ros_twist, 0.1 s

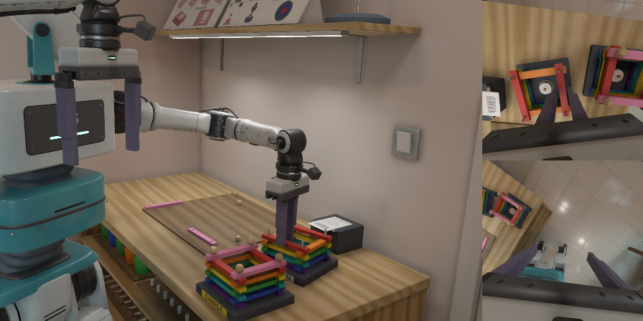R 356 -110 405, 0 0 -100, 0 -100 0, 128. L 478 398 100, -1 0 -100, -21 -98 0, 27. Base. Camera 925 -667 572, -47 85 -23, 87 49 3

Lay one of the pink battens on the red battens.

right_twist: {linear: {x: 0.000, y: 0.000, z: 0.000}, angular: {x: 0.00, y: 0.00, z: 0.00}}
right_gripper: {position: 0.128}
left_twist: {linear: {x: -0.090, y: 0.019, z: 0.126}, angular: {x: 0.00, y: 0.00, z: -0.09}}
left_gripper: {position: 0.027}
cmd_vel: {linear: {x: 0.000, y: 0.000}, angular: {z: 0.00}}
